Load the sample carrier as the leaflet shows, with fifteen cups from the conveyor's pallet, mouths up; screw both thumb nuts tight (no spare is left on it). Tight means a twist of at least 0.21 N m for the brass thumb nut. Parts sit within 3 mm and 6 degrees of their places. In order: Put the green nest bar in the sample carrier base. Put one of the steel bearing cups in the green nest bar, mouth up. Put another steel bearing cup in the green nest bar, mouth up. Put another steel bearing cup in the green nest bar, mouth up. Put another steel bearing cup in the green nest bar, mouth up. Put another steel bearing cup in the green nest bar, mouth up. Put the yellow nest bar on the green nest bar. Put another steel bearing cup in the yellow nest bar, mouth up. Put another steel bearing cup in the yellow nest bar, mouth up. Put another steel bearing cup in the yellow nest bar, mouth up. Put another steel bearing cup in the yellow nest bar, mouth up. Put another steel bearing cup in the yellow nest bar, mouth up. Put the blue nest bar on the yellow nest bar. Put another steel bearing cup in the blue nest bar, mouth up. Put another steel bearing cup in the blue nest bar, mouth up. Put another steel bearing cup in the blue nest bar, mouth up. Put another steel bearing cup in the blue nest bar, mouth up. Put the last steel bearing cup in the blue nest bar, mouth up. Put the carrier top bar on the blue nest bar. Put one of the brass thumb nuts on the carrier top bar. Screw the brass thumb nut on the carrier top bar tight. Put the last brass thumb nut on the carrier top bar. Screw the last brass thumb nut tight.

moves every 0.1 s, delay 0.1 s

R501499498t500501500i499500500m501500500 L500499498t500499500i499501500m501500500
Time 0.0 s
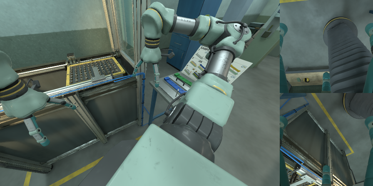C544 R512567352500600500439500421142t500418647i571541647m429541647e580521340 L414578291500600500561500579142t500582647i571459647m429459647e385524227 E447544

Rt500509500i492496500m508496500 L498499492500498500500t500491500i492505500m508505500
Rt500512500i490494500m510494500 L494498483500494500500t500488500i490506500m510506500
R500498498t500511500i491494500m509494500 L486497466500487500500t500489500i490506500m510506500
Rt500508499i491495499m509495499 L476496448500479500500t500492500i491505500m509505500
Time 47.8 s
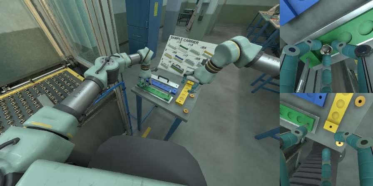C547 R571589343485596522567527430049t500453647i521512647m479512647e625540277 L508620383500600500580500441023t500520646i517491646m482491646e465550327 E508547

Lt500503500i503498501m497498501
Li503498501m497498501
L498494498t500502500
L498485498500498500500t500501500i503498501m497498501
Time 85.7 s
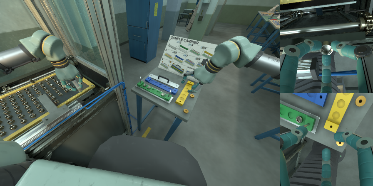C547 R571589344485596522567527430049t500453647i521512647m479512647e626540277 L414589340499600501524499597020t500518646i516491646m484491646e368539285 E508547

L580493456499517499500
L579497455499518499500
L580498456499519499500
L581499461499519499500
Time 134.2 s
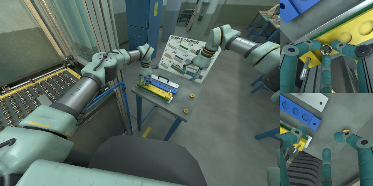C547 R582589369488599508579514440049t500453647i521512646m479513646e605535295 L508615382500600500580500440025t500520646i518490646m482490646e463546327 E508547

L498498497t500505501i504498501m496498501
L498490497i503498501m497498501
L499478496500499500500i503499501m500500501
L503457492500497500500t500499500i501500500m502501500
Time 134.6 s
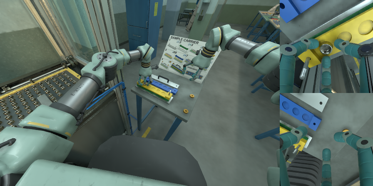C547 R582589369488599508579514440049t500453647i521512646m479513646e605535295 L508614382500600500580500440035t500526647i522487647m477487647e463546327 E508547

L509443484500493500500t500498500i499501500
L520446465500486500500i498501500
L529459448500479500500
L520474436500475500500
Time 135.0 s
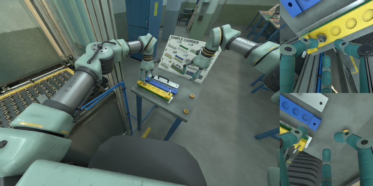C547 R582589369488599508579514440049t500453647i521512646m479513646e605535295 L511600378500600500584500446033t500525647i522487647m479488647e462536326 E508547

L504484433500474500500e466488502
L485489432499474500500e455494503
L468490430499473500500
L453490429499471500500
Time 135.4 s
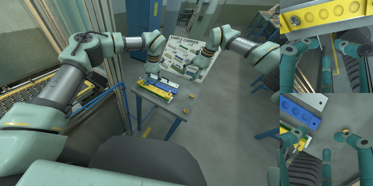C547 R581589369488599508579515440049t500453647i521512646m479513646e605535295 L515593358500600501596501471032t500524647i521488647m479488647e451530327 E508547

L442490431499470500500
L433491435499470500500
L427491442499470500500
L422492448499470500500
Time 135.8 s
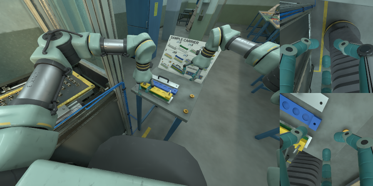C547 R582589369488599508579514440049t500453647i521512646m479513646e605535295 L499590336500600501600500503032t500524647i521488647m479488647e430528325 E508547

L419492454499470500500
L416493462499469500500
L414494476499468500500
L412496493499468500500
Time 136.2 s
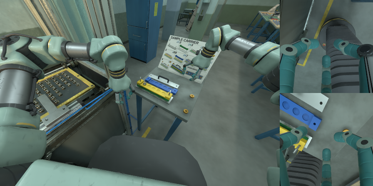C547 R582589369488599508579514440049t500453647i521512646m479513646e605535296 L474588321500600501593499536032t500524647i521488647m479488647e404529316 E508547

L414497513499469501500
L416499528499470501500
L418499538499470501500
L419500542500470501500
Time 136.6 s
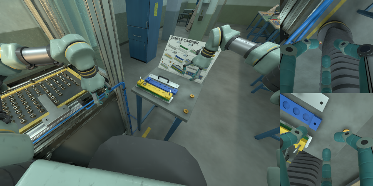C547 R582589370488599508579514440049t500453647i521512646m479513646e606535296 L447587323501600500575499566032t500524647i521488647m479488647e380533300 E508547

L419501543500471501500
L419505542500473501500
L419510541500475501500
L419516539500477501500
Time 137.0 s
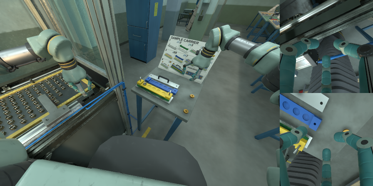C547 R582589370488599508579514440049t500453647i521512646m479513646e606535296 L421588337501600500550500586032t500524647i521488647m479488647e370536288 E508547

L420523538501480501500
L420529536501483501500
L420532534501484501500
L420533529501486501500
